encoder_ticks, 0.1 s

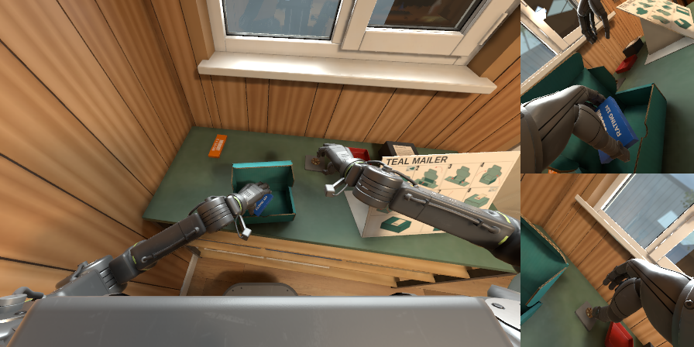R joints 34 67 -54 138 9 -60 69, 474 -192 228, 42 8 -90, 89 16 43, 39, tips 12 13 104, 18 65 105, 3 65 105, -10 66 102, -23 67 92. L joints 15 33 -54 126 9 -54 28, 402 -1 113, 24 -21 -95, -71 62 -32, 80, tips 13 8 104, 18 -85 105, 4 -85 106, -11 -85 102, -23 -80 90. Torso joints 754. Base. Head 0 54. Camera 125 -1 655, 59 0 -81, 0 -100 0
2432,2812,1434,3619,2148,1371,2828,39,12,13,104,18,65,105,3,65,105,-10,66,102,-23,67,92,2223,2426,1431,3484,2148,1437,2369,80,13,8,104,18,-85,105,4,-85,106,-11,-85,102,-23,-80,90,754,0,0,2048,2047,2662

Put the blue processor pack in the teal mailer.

2432,2813,1434,3621,2147,1371,2829,39,12,13,105,18,65,105,3,65,105,-10,66,102,-23,67,91,2302,2357,1402,3356,2223,1386,2333,65,13,-22,106,17,-67,107,3,-77,106,-11,-79,103,-23,-79,90,754,0,0,2048,2048,2661
